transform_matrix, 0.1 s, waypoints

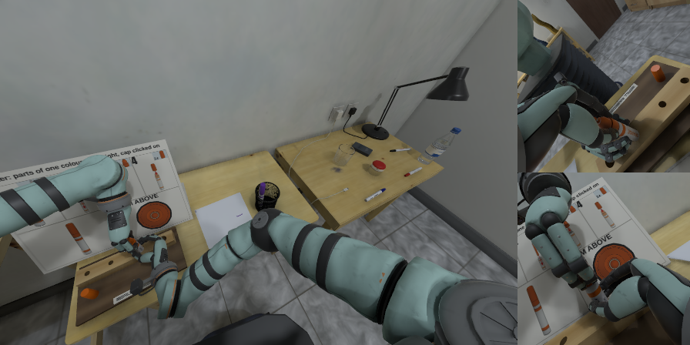R 466 220 68, 45 86 -24, 89 -46 0, 14, tips 13 26 104, 17 52 105, 3 53 104. L 465 220 109, 2 4 -100, 99 14 3, 13, tips 13 -26 105, 18 -52 105, 3 -50 105. Base. Camera 198 -26 616, 62 -26 -74, -31 -95 7
right matrix: 0.107 0.888 0.446 0.466 0.212 -0.459 0.863 0.220 0.972 0.002 -0.237 0.068; gripper: 0.014; thumb: 0.013 0.026 0.104; index: 0.017 0.052 0.105; middle: 0.003 0.053 0.104
left matrix: -0.136 0.990 0.023 0.465 0.990 0.136 0.035 0.220 0.032 0.028 -0.999 0.109; gripper: 0.013; thumb: 0.013 -0.026 0.105; index: 0.018 -0.052 0.105; middle: 0.003 -0.050 0.105
base: 0.000 0.000 0.000

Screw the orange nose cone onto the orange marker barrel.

right matrix: 0.108 0.888 0.447 0.465 0.217 -0.459 0.861 0.220 0.970 0.004 -0.242 0.067; gripper: 0.000; thumb: 0.013 0.044 0.097; index: 0.017 0.042 0.101; middle: 0.004 0.046 0.102
left matrix: 0.353 0.936 0.017 0.465 0.935 -0.353 0.043 0.220 0.047 0.001 -0.999 0.110; gripper: 0.000; thumb: 0.013 -0.035 0.103; index: 0.018 -0.046 0.103; middle: 0.004 -0.047 0.103
base: 0.000 0.000 -0.001
